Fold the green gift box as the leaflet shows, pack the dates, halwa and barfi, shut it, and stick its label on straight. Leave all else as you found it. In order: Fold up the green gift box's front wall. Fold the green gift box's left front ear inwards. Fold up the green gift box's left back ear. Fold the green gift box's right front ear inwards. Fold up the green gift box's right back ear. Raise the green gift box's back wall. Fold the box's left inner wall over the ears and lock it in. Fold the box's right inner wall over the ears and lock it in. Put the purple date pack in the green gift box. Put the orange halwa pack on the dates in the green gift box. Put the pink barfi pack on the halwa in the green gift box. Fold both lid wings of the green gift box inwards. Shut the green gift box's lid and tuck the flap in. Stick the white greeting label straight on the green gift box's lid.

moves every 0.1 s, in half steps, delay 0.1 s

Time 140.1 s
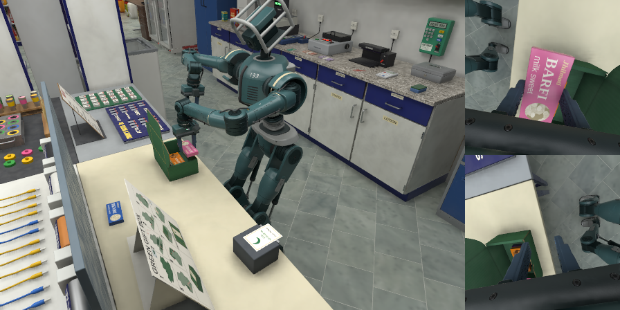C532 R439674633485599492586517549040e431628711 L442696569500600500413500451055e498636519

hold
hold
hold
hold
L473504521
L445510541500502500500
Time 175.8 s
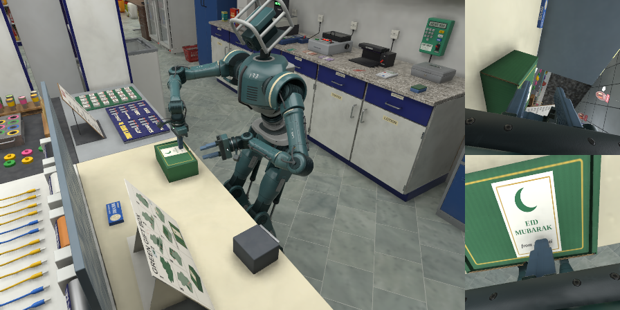C532 R430705587499600499451501587000e422638662 L459692557404517479485402491040e561680512

R500520500
R500520500503498497500
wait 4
L497502497
hold
hold
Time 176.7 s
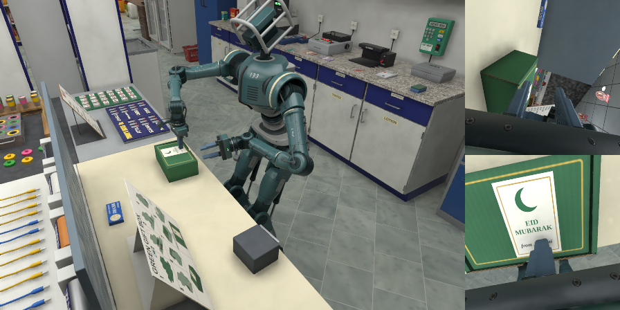C532 R430705587499600500451500587000e422638661 L459693557404517479485402491040e561680512

hold
R500494500
R499470501501500499510
R490450513500500500509
R485446530500500500525
R472454551
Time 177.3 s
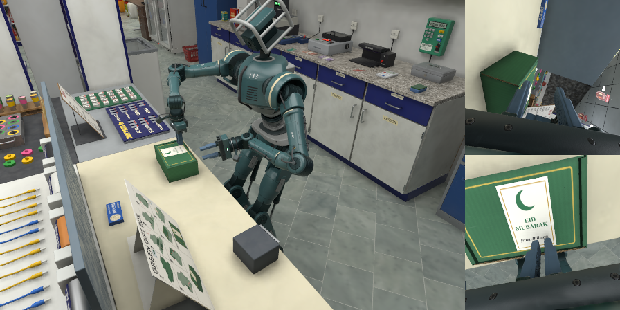C532 R428696590500600500451500587011e421634665 L459693557404517479484402491040e561680512

R462460567500500500532
R458460574
R459460575501500499532
R458462574
R461464568
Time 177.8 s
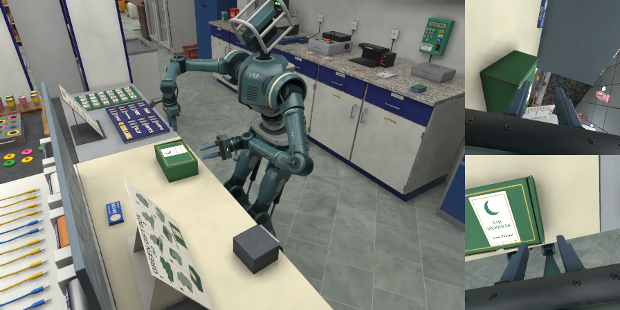C532 R417685610500600500451500587056e422629685 L459693557404517479484402491040e561680512

R476478541500500500500
R493494513
R500500500
hold
L503500494500500500510
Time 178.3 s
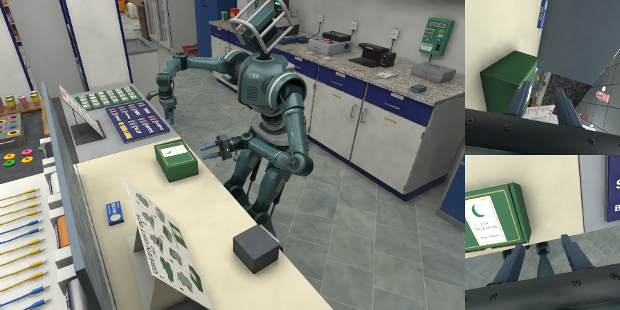C532 R414682615500600500451500587061e423628690 L459693557404517479484402491040e561680512

L517500463
L532500428500500500515
L541500411
L538500416
L523500449
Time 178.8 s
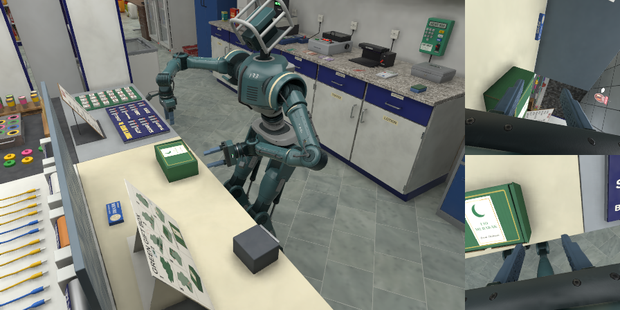C532 R414682615500600500451500587061e423628690 L467693540404517479484402491060e575664505

hold
hold
L500500500
hold
hold
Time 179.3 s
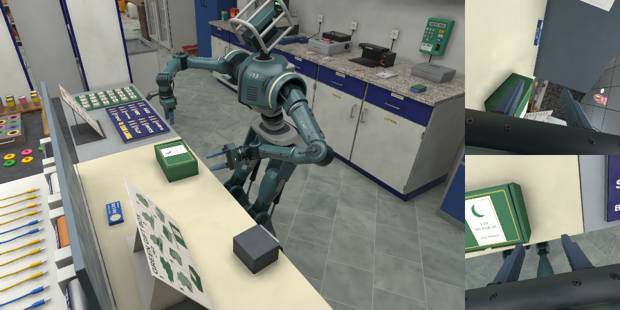C532 R414682615500600500451500587061e423628690 L468693538404517479484402491060e576661504

hold
hold
hold
hold
hold
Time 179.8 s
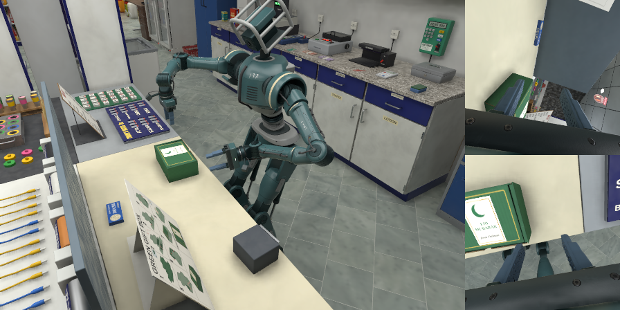C532 R414682615500600500451500587061e423628690 L468693538404517479484402491060e576661504

done
